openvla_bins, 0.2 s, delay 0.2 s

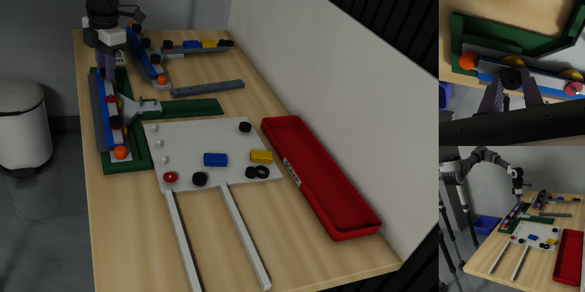R -277 -182 918, -15 76 63, 71 53 -48, 27. Base. Camera 536, 15 -76 -64

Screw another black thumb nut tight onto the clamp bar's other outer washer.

128 129 127 122 162 154 39 128 128 128
